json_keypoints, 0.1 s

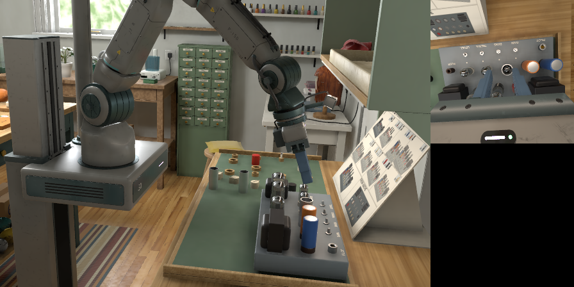R 591 -175 169, 33 1 -94, 3 -100 0, 36. Base. Camera 545 -1118 496, -16 95 -28, 98 17 4
{"arm": {"points": [551.8, -176.2, 282.4, 590.6, -147.5, 169.0, 592.0, -203.5, 169.2]}, "base": [0.0, 0.0, 0.000]}

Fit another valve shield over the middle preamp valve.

{"arm": {"points": [531.6, -140.9, 317.4, 567.2, -108.7, 203.2, 568.8, -170.7, 203.0]}}
